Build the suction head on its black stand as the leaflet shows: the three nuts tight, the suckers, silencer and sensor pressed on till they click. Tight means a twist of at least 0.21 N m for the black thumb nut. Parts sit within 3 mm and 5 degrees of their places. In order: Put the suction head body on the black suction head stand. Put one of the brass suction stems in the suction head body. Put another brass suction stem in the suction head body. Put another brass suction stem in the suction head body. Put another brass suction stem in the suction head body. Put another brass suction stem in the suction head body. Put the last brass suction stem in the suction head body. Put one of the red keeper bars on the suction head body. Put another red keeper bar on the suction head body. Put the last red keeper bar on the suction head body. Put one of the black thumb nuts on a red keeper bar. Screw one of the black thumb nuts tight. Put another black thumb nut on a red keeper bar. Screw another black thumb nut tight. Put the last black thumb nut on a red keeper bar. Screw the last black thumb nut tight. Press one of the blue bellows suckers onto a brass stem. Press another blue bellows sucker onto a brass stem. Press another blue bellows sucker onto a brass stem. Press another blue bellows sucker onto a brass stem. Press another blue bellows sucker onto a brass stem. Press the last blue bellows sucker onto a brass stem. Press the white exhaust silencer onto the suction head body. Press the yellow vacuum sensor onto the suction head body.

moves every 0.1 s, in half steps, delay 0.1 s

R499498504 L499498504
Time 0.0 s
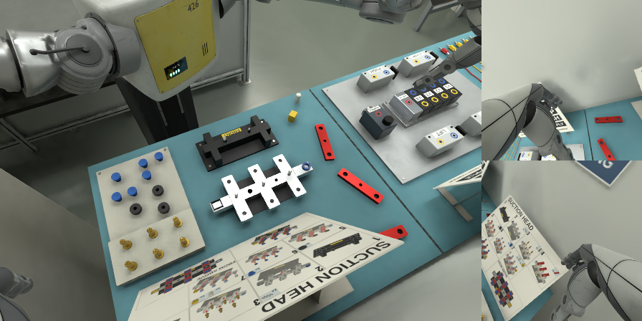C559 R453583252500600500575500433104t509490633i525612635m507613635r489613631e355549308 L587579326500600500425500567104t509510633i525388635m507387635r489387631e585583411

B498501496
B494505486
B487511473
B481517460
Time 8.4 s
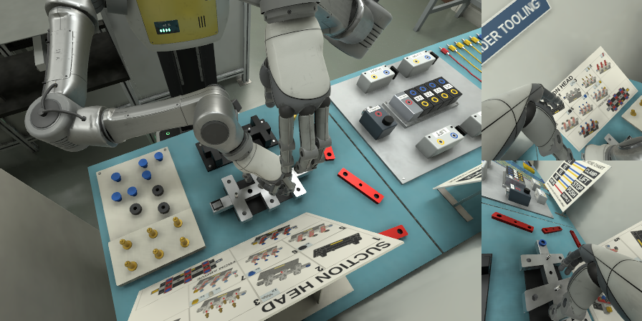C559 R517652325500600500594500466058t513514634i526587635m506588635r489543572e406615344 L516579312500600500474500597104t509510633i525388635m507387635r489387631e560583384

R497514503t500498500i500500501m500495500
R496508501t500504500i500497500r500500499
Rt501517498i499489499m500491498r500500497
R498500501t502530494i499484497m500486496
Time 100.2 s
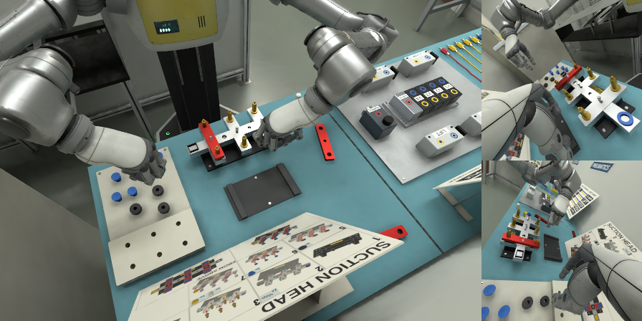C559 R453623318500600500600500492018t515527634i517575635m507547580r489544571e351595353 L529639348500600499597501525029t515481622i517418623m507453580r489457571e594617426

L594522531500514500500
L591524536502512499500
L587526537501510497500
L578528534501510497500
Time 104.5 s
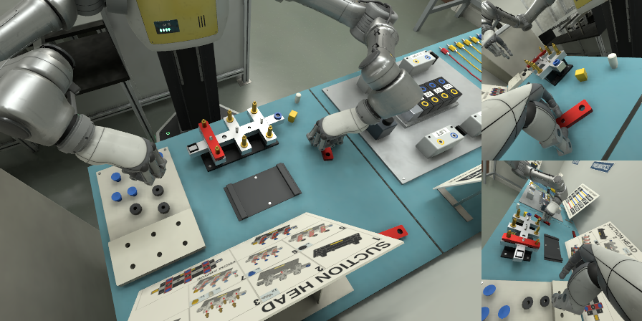C559 R453623318500600500600500492018t515527634i517575635m507547580r489544571e351595353 L561660362500600500599500511010t517467621i518430622m507453577r489456569e601621446

L499474503t501490498m500500497r500500497
L496452501t500490498m500500497r500500497
L492434502500498500500t500490497m500500497r500500497
L475420502500496500500t500490497m500500497r500499497
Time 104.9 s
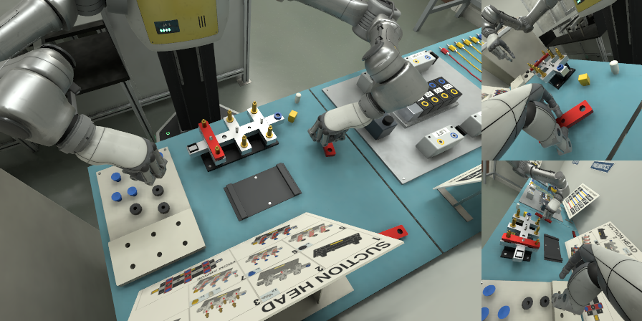C559 R453623318500600500600500492018t515527634i517575635m507547580r489544571e351595353 L560649362500600500599500512010t517467622i518430623m507453573r489456565e602617445

L458414501500494500500t500490497m500500497r500499497
L435426502500490500500t500490497m500500497r500499497
L416444501501488502500t500490497m500500497
L406460500501486502500t500490497m500499498r500499498
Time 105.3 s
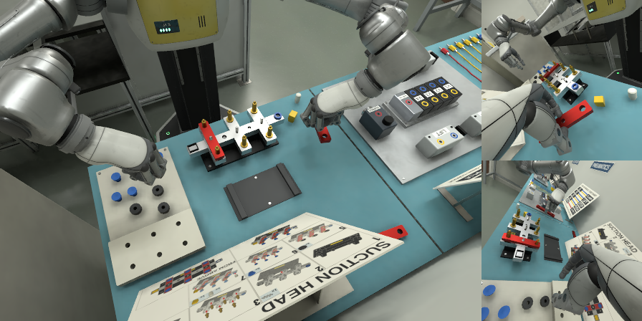C559 R453623318500600500600500492018t515527634i517575635m507547580r489544571e351595353 L546635362500600500598500519010t517467622i518430623m507453569r489455562e602612441

L401470500500486500500t500490497m500499498
L399476500500486500500t500490497m500499499r500498499
L398478503499486503500t500490497m500499499
L398476503499484503500t500490497
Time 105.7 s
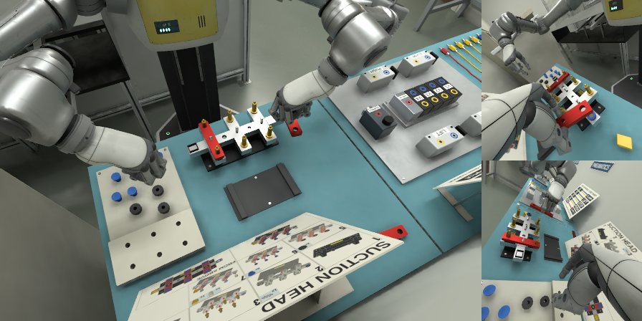C559 R453623318500600500600500492018t515527634i517575635m507547580r489544571e351595353 L524630362501600500595499530010t517467622i518430623m507451568r489453560e599612432

L398478501499484503500t500490497
L398482501499486503500t500490497
L404490501499486503500t500490497
L423508501498488501500t500490497
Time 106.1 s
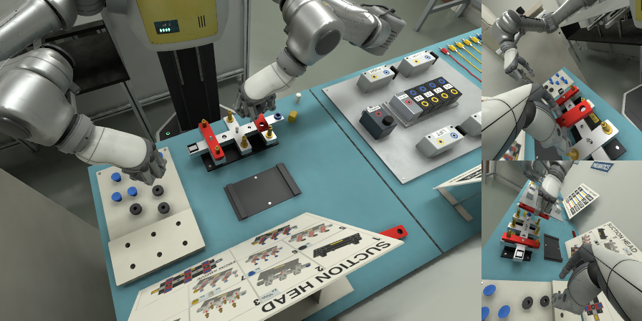C559 R453623318500600500600500492018t515527634i517575635m507547580r489544571e351595353 L504628362500600500592500540010t517467622i518430623m507451568r489453560e592612419

L444524501498492501500t500490497
L471526501t500490497
L490518503t500490497
L499510503t500490497
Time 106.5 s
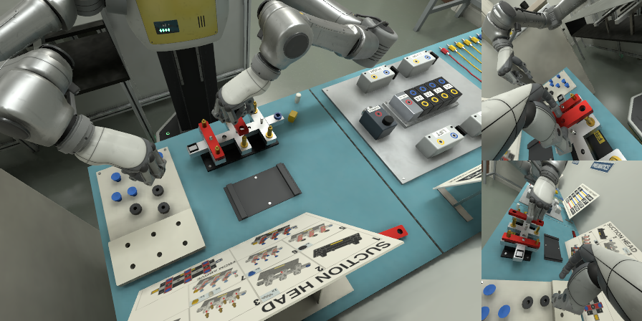C559 R453623318500600500600500492018t515527634i517575635m507547580r489544571e351595353 L498632362500600500591500542010t517467622i518430623m507451568r489453560e588616415

L501502502t500490497
Lt500490497
Lt500490497
Lt500490497
Lt500490497
Lt500490497
Lt500490497
Lt500490497
Lt500490497
L501498504t500490497
Lt500490497
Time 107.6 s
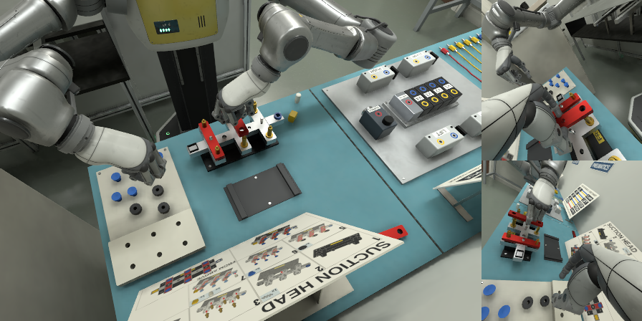C559 R453623318500600500600500492018t515527634i517575635m507547580r489544571e351595353 L498633362500600499591500542010t517467622i518430623m507451568r489453560e589616416

Lt500490497
Lt500490497
Lt500490497
Lt500490497
Lt500490497
Lt500490497
Lt500490497
Lt500490497
Lt500490497
L502500499500498500500t500490497
L505502494502494499500t500490497
L507506496501494497500t500490497
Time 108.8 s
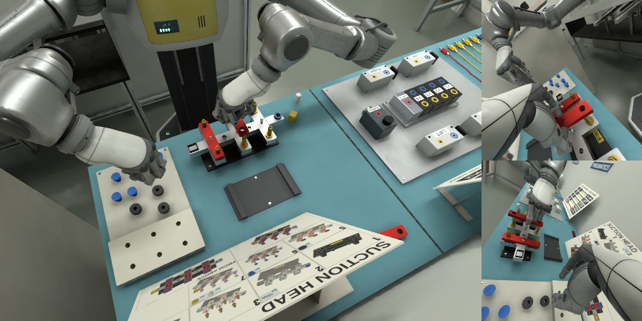C559 R453623318500600500600500492018t515527634i517575635m507547580r489544571e351595353 L499633361500600500590500543010t517467622i518430623m507451568r489453560e589616416

L506506500501496497500t500490497
L505508503500496500500t500490497
L503510501t500490497
L500510500t500490497
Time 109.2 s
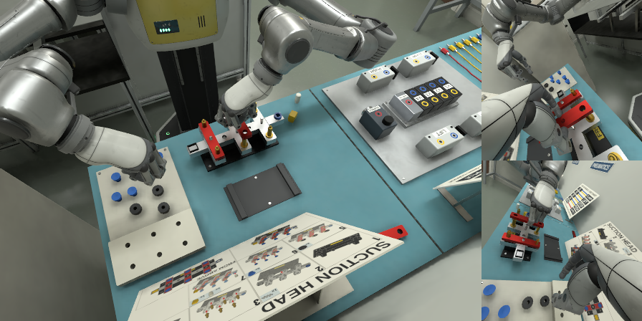C559 R453623318500600500600500492018t515527634i517575635m507547580r489544571e351595353 L500635361501600501589499546010t517467622i518430623m507451568r489453560e589617417

L497508497t500490497
L496512499t500490497
L499516503t500490497
L501518504t500490497
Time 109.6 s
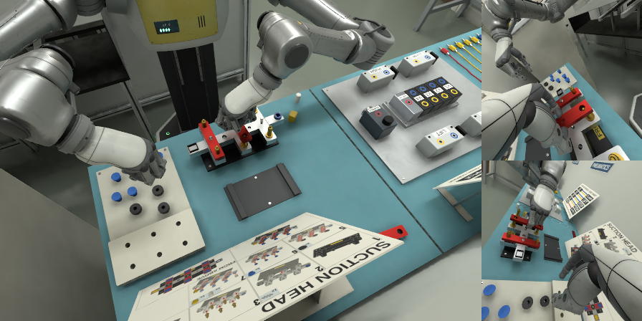C559 R453623318500600500600500492018t515527634i517575635m507547580r489544571e351595353 L500638360501600501589499546010t517467622i518430623m507451568r489453560e589619417

L501522504t500490497
L499522503t500490497
L500516500t500490497
L501512502t499490497
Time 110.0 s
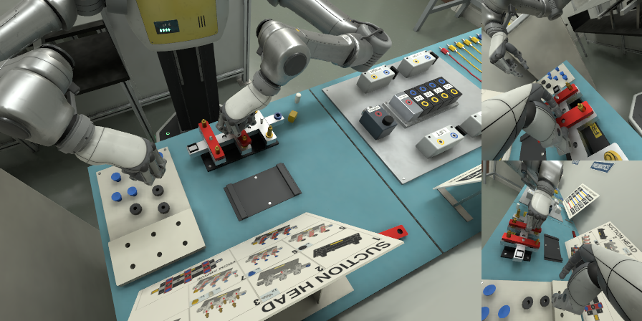C559 R453623318500600500600500492018t515527634i517575635m507547580r489544571e351595353 L500643360501600500589499546010t517467622i518430623m507451568r489453560e588622419

L499508503t499490497
Lt499490497
L501500502t499489497
Lt499489497
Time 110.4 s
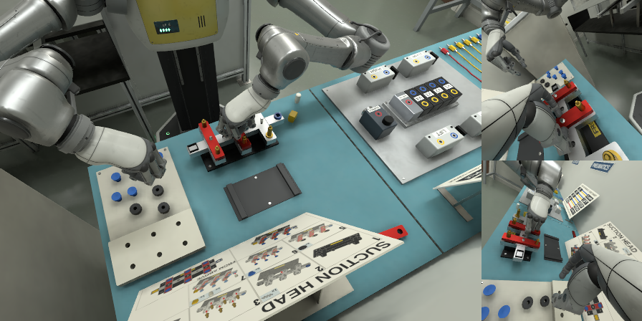C559 R453623318500600500600500492018t515527634i517575635m507547580r489544571e351595353 L500644360501600500589499546011t517468622i518430623m507451568r489453560e588623419

Lt499490497
Lt499490497
L501498502t500495499i501505499
Lt500500501i500501500
Lt500501500i500499500
hold
L501498502t500501499i500499499
Li500499500
L499490503t499505500i499495500m500500501
L499476503t498509500i498491500m500501506r500502505
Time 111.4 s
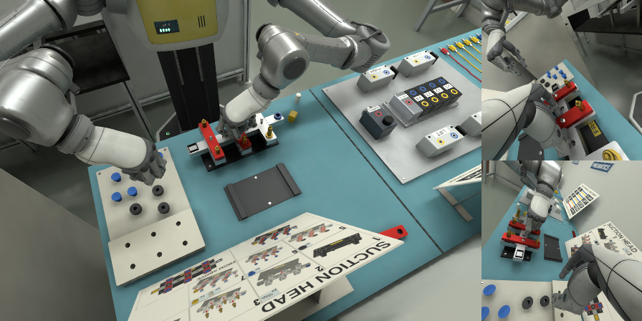C559 R453623318500600500600500492018t515527634i517575635m507547580r489544571e351595353 L500643360501600500589499547015t516470622i518427623m507451568r489453560e588623419

L506454498500498500500t498510500i498491500
L516434491500494500500m500500506r500501506
L534436475500484500500i500498501m500500506r500501506
L558462457500472500500m500501506r500501505
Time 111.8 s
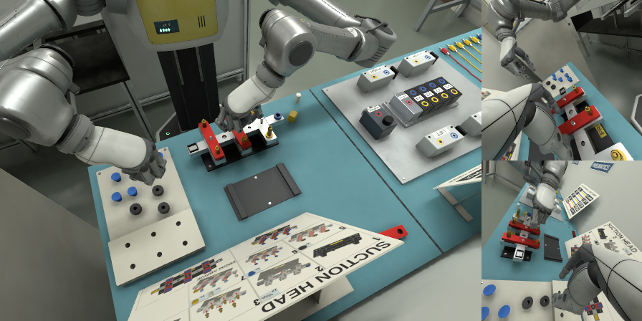C559 R453623318500600500600500492018t515527634i517575635m507547580r489544571e351595353 L505631356501600500584499554029t515480622i517418623m507452577r489456569e590615417

L575488445500464500500r500501504
L580506441500462500500r500501502
L580516441500460500500m500500501e505514517
L580520441497460499500
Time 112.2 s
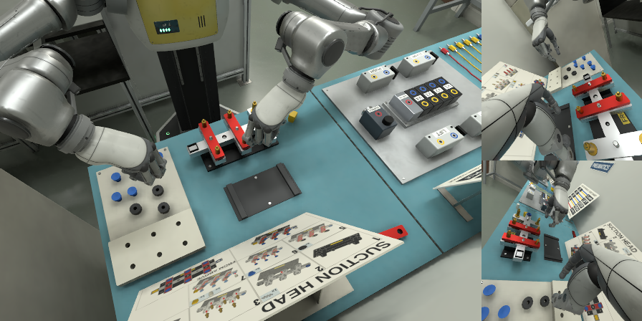C559 R453623318500600500600500492018t515527634i517575635m507547580r489544571e351595353 L520632345500600502568499573029t515480622i517418624m507453580r489457571e593614422

L579518439497462499500
L579520439497462499500
L580520441497462499500
L580518441499462498500
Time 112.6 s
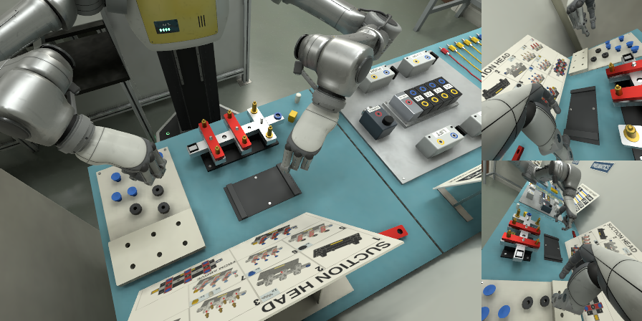C559 R453623318500600500600500492018t515527634i517575635m507547580r489544571e351595353 L540637330499600501542499591029t515480622i517418624m507453580r489457571e593616423

L580518441499460498500
L577518440497460499500
L576518440497462497500
L578518442497462497500
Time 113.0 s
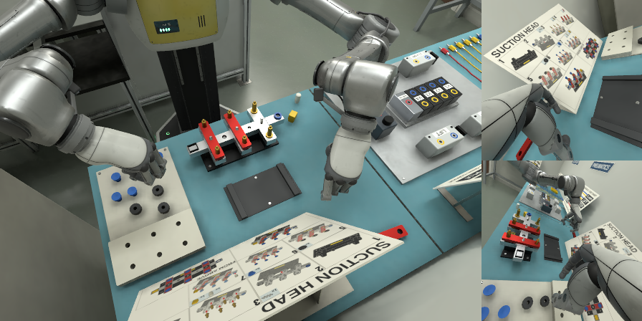C559 R453623318500600500600500492018t515527634i517575635m507547580r489544571e351595353 L557641316499600501515499599029t515480622i517418624m507453580r489457571e591617420

L580520441497460499500
L577520440497460499500
L577520440499462496500
L577520440499462496500
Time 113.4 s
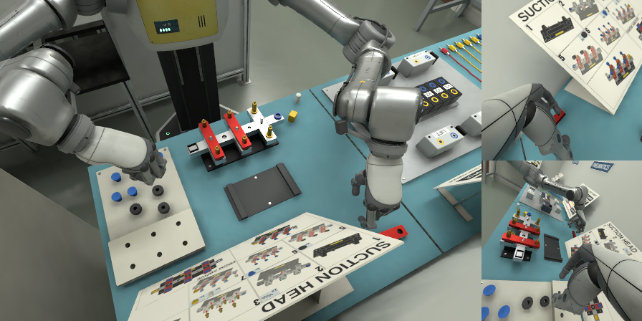C559 R453623318500600500600500492018t515527634i517575635m507547580r489544571e351595353 L572645305499600501489499599029t515480622i517418624m507453580r489457571e587617413

L571524446497464497500
L558530457497470497500
L539530471497480497500
L517524486497490497500
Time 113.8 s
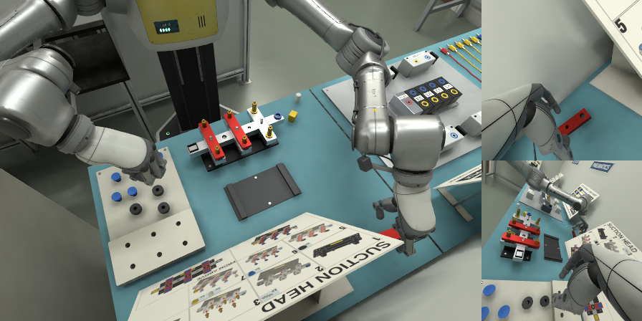C559 R453623318500600500600500492018t515527634i517575635m507547580r489544571e351595354 L585651295499600501468499595029t515480622i517418624m507453580r489457571e581617406

L502516499
hold
L498500501
hold
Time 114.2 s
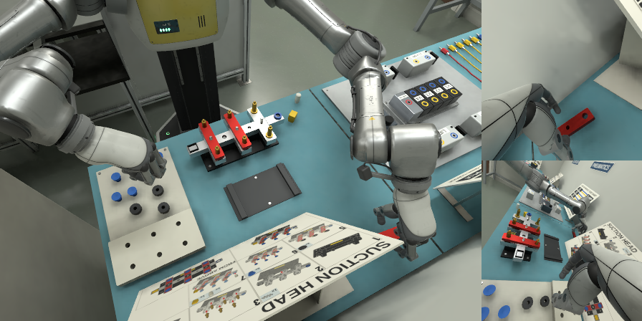C559 R453623318500600500600500492018t515527634i517575635m507547580r489544571e351595354 L585653294500600500467500594029t515480622i517418624m507453580r489457571e580619406

hold
hold
L499512504t500499501i500502500
L501526504t501496500i501505500
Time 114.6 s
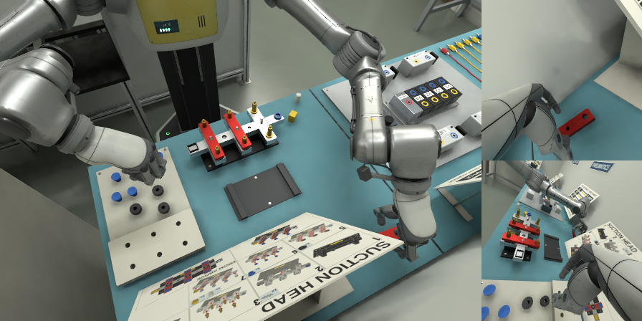C559 R453623318500600500600500492018t515527634i517575635m507547580r489544571e351595354 L585655294500600500467500594028t515480622i517419624m507453580r489457571e580619406

L501532502t501492500i501509500
L500528500t502490500i501510500
L501518502500500500500t502489500i501510500
L501510502t500496500i500505500
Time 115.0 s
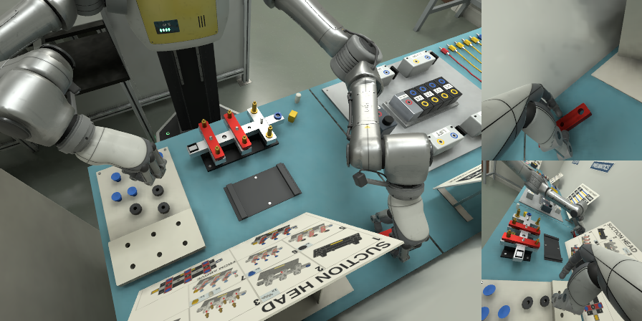C559 R453623318500600500600500492018t515527634i517575635m507547580r489544571e351595354 L586660294500600500467500594012t516469622i518430624m507453580r489457571e579622406

Lt500500499i500501500
Lt500496498i501505498m500500498r500500498
Lt501491497i502509496m500500496r500500497
L499504504t501489497i502511496r500500497
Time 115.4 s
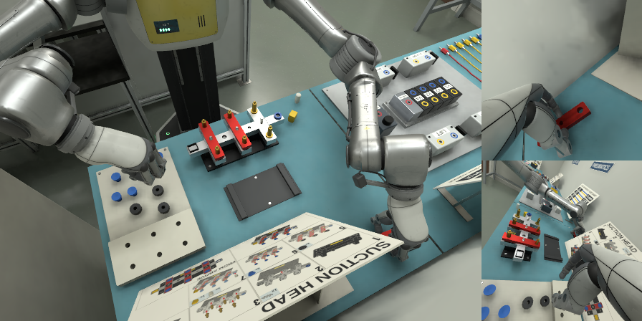C559 R453623318500600500600500492018t515527634i517575635m507547580r489544571e351595353 L586660294500600500467500594011t517469621i519432622m507453577r489457569e579622406

Lt500490498i501509497m500500497r500500497
Lt500490498i501510497m500500497r500500497
L499500503t500490498m500500497r500500497
L499488503t501490498m500500497r500500497
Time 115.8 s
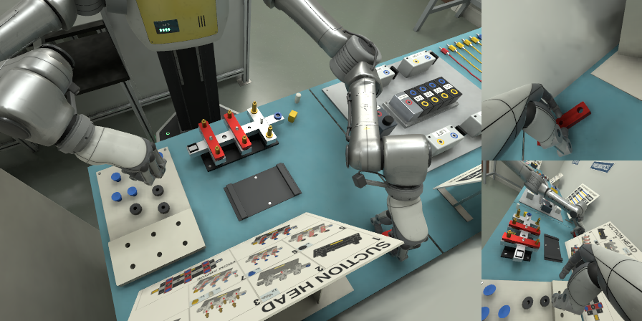C559 R453623318500600500600500492018t515527634i517575635m507547580r489544571e351595354 L586660294500600500467500594010t517469622i518432623m507453574r489457566e579622406

L496474508500502500500t501490497m500500497r500499497
L488454523500510500500t501490497m500500497r500499497e518482511
L478444543500518500500t501490497m500500497r500499497e534478527
L466448563500528500500t501490497m500499497r500499498
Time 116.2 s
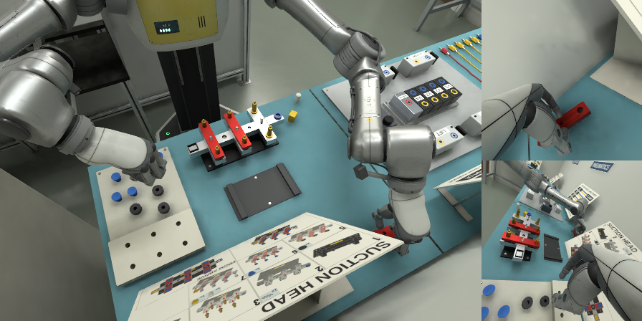C559 R453623318500600500600500492018t515527634i517575635m507547580r489544571e351595353 L582651300501600499476501597010t517468622i518432623m507453570r489455562e584619410

L456460579501534502500t501490497
L451470585501538502500t501490497m500499498r500498499
L452476587503540501500t501490497
L452478587503540501500t501490497
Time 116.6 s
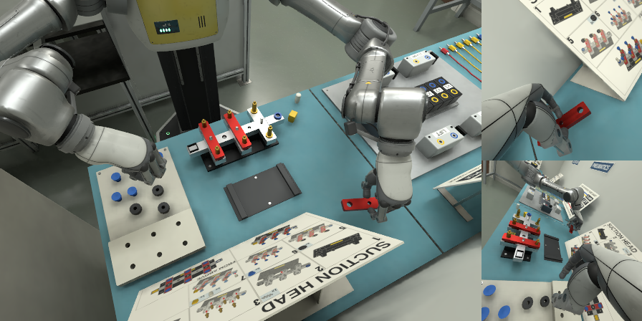C559 R453623318500600500600500492018t515527634i517575635m507547580r489544571e351595354 L572646317501600499503501600011t517468622i518432623m507452568r489453560e593618425

L451476585503538501500t501490497
L448476581503538503500t501490497
L446476580503540503500t501490497
L440476576503540501500t500490497
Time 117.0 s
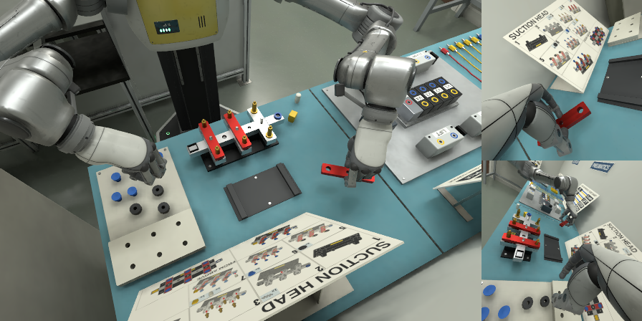C559 R453623318500600500600500492018t515527634i517575635m507547580r489544571e351595353 L561641335501600499531500595011t517468622i518432623m507452567r489453560e599616437

L436478571503540501500t500490497
L431476568503538503500t500490497
L428476565501538504500t500490497
L423476560501540502500t500490497
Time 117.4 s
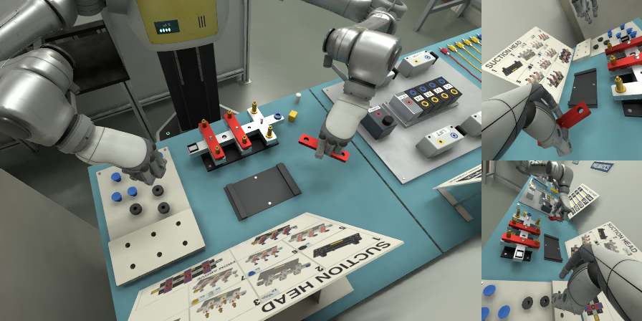C559 R453623318500600500600500492018t515527634i517575635m507547580r489544571e351595353 L547637348500600499556501583011t517468622i518432623m507452567r489453560e602613442

L419478557503540501500t500490497
L418476553503540501500t500490497
L418476553503540501500t500490497
L418478553501538502500t500490497
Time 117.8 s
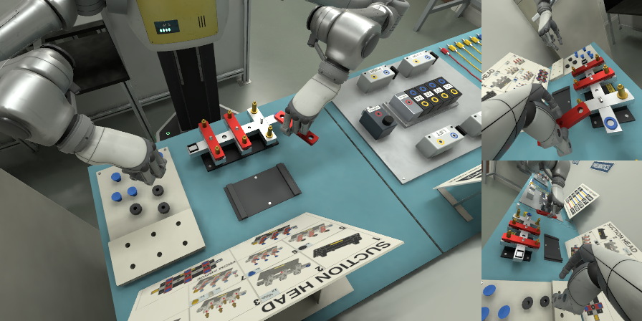C559 R453623318500600500600500492018t515527634i517575635m507547580r489544571e351595353 L532633358501600500575500566011t517468622i518432623m507452567r489453560e602611440

L418480553501538502500t500490497
L429488548503534501500t500490497
L443498539503526501500t500490497
L465508524501516502500t500490497
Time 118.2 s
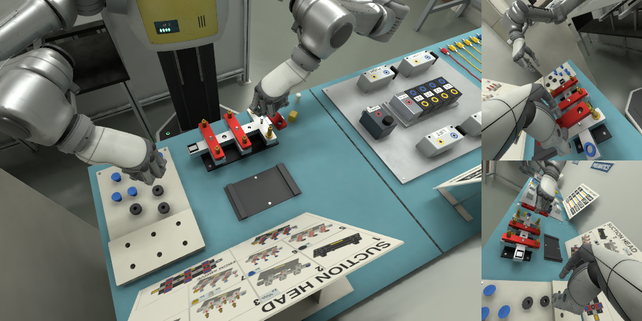C559 R453623318500600500600500492018t515527634i517575635m507547580r489544571e351595353 L517631368500600500589500546011t517468622i518432623m507452567r489453560e600611434

L485512511501508502500t500490497
L495508504t500490497
Lt500490497
Lt500490497
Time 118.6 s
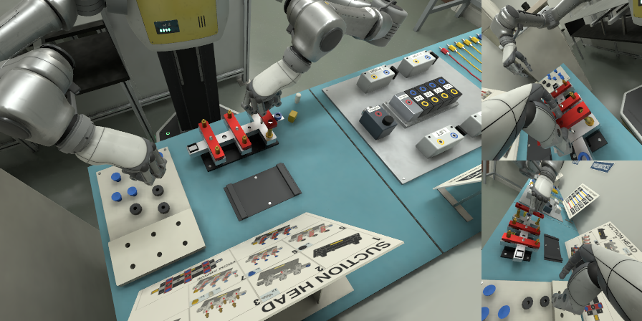C559 R453623318500600500600500492018t515527634i517575635m507547580r489544571e351595353 L515633369500600500590500543011t517468622i518432623m507452567r489453560e599613434

L499498503t500490497
Lt500490498
Lt500490498
Lt500490497
Lt500490497
Lt500490497
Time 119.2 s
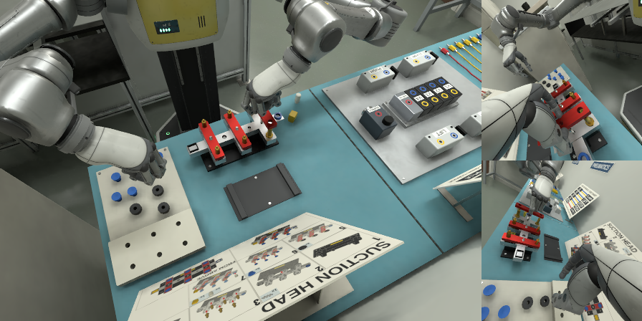C559 R453623318500600500600500492018t515527634i517575635m507547580r489544571e351595353 L515633369500600500590500543011t517468622i518432623m507452567r489453560e599613434

Lt500490497
Lt500490497
Lt500490497
Lt500490497
L501500502t500490497
L503504503t500490497
L504508505499500498500t500490497
L503512503t500490497
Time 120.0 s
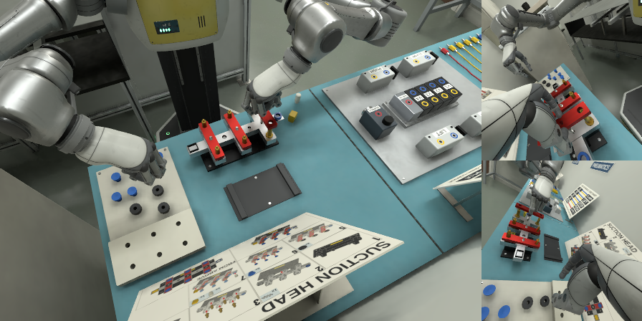C559 R453623318500600500600500492018t515527634i517575635m507547580r489544571e351595353 L516634369500600500590500543011t517468622i518432623m507452567r489453560e599613434

L501512502t500490497
L497510499t500490497
L497508497t500490497
L497512499t500490497
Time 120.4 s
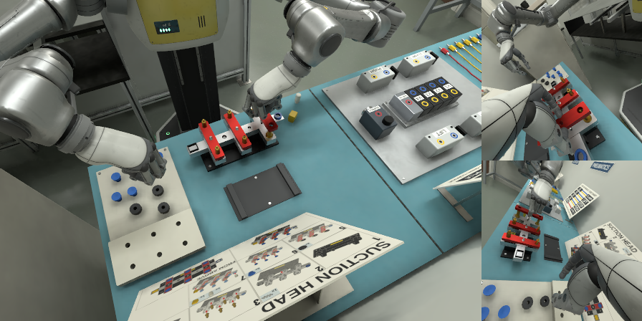C559 R453623318500600500600500492018t515527634i517575635m507547580r489544571e351595353 L516637369500600500590500543011t517468622i518432623m507452567r489453560e599615435

L499516503t500490497
L499520504t500490497
L499522504t500490497
L499520503t500490497
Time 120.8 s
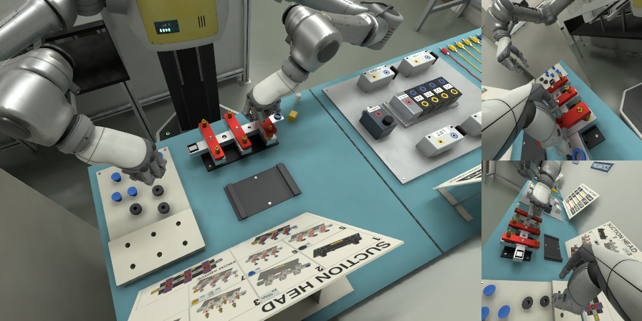C559 R453623318500600500600500492018t515527634i517575635m507547580r489544571e351595353 L516641369500600500590500543011t517468622i518432623m507452567r489453560e599617436

L501514502t500490497
L501508502t500490497
L499504503t500490497
L499502503t500490497
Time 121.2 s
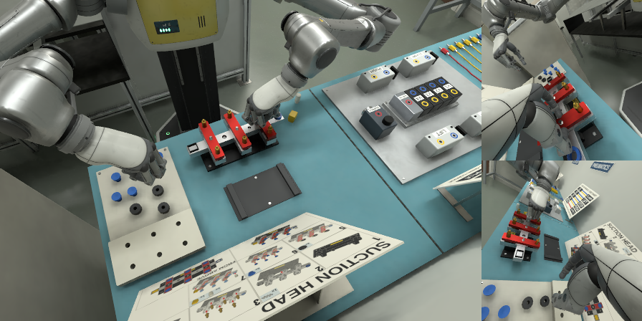C559 R453623318500600500600500492018t515527634i517575635m507547580r489544571e351595353 L516644369500600500590500543011t517468622i518432623m507452567r489453560e598619437

Lt500490497
Lt500490497
Lt500490497
Lt500490498
Rt499496501i500505502m500500505 Lt500490498
Rt497485503i501516503m499505524 Lt500490497
Rt496476501i503527501m498529546 Lt500490497
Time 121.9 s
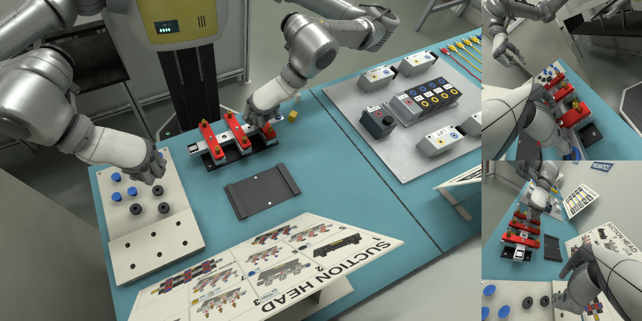C559 R453623318500600500600500492027t514521635i517582637m507546588r489544571e351595353 L516644369500600500590500543011t517468622i518432623m507452567r489453560e598619437

Rt495470498i507529498m498554547 Lt500490497
Rt497477497m501554529 Lt500490497
Ri506510498m502536509 Lt500490497
Rm502518501 Lt500490497
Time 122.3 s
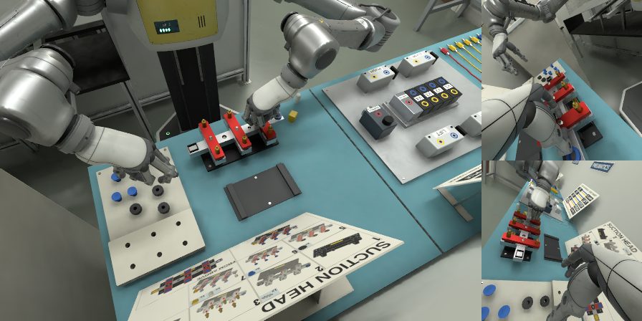C559 R453623318500600500600500492098t509492634i523610635m505601635r489544571e351595353 L516644369500600500590500543011t517468622i518432623m507452567r489453560e598619437

Lt500490497
Rt500503500i500499500m500498499 Lt500493498i502508497
R499502503500498500500t501507501i500495501m500491500 Lt500498499i501503499
R497506503500494500500t501510501i500493500m500489500 L498498501t500501500i500499500
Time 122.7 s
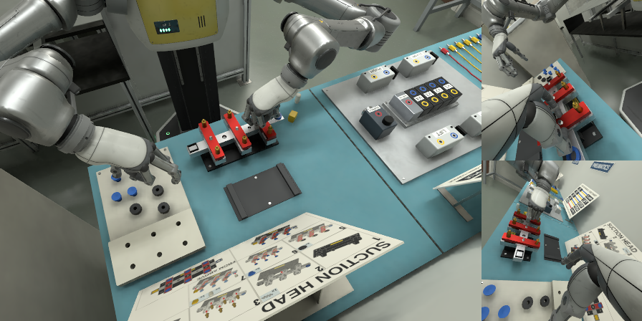C559 R453623318500600500600500492101t509492633i525609636m507609635r489544571e351595353 L516644369500600500590500543011t517469622i519432623m507452567r489453560e598619437

R497512505500490500500t502510500i500493499m500489500
R495518506500486500500t502510500m500489500 L501498502i499499500
R494524508500484500500t502510500i500495499m500489500 L501498502t500501500i500499500
R492528509500480500500t502510500i500493500m500489500 L499496503t499503500i499497500
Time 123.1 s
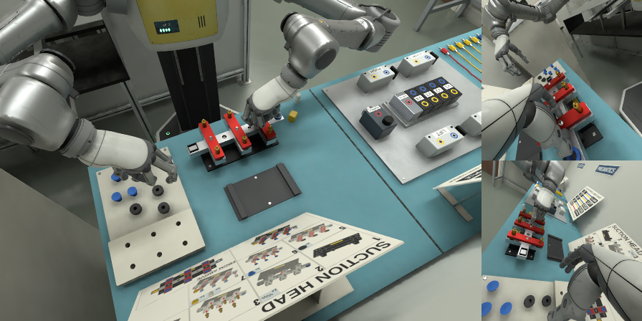C559 R452627319500600500600500502074t511506634i525599635m507593635r489544571e351598354 L516644369500600500590500543014t516470622i518430623m507452567r489453560e598619437

R492532509500478500500t502511500i500491500m500489500 L499484503t499507500i499492500m500501504r500501503
R493532511500476500500t502510500i500489500m500495500 L501470504t498510500i498490500m500501506r500501506
R493534511500476500500t500503500i500489500m500496500 L515456514t499507500i499492500m500500507r500501506
R493534511500476500500t500502500i500495500 L534446527m500500507r500501506
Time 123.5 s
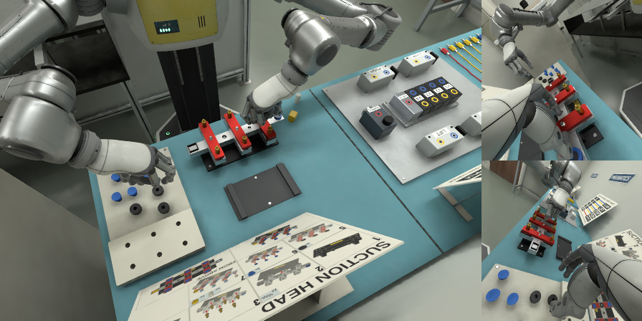C559 R451635320500600500598500519051t513518634i525587636m507583635r489544571e351602354 L517639370501600500590499543027t515479622i517420623m507453573r489455566e600615437

R493534511500476500500t500502500i500496500 L553448542m500500506r500502505
R493534511500476500500i500499500m500498500 L569456554m500501505
R495532510500478500500t500508499i500496499m500496499r500500498 L578464561r500501502
R496528508501482502500t500499500i500499500m501500500r500499500 L581468563
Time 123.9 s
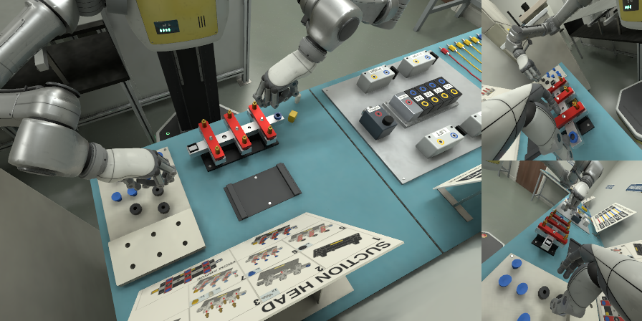C559 R450641322501600500594499534047t513519634i525583636m506581635r489544571e353606354 L529630379500600499590500543028t515480622i516418623m507453580r489456570e606603455

R495526506501486502500t500499500i500499500m500502500 L581468563
R495522504500492500500r500500501 L581468563
R497516503 L580470561
R499508503 L578474559502500499500e487452592
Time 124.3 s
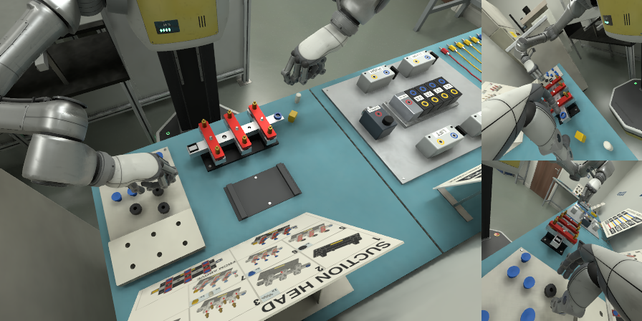C559 R449647323500600500591500542046t514520634i525582635m507582635r489543571e354609354 L548622393500600499590500543028t515480622i516418623m507453580r489457571e607587480

R498504501 L565486553e489498566
L554500544e494532542
L531510526e497524518
Re503492497 L509512510e499506504
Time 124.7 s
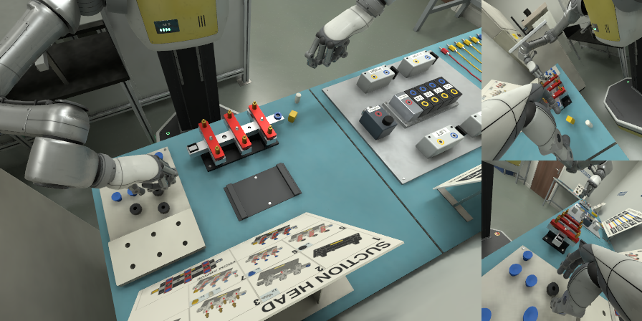C559 R449648323500600500591500542046t514520634i525582635m507582635r489543571e354610354 L559622401500600499590501543028t515480622i516418623m507453580r489457571e605591491

L499508503e501496496
Le501494496
hold
hold
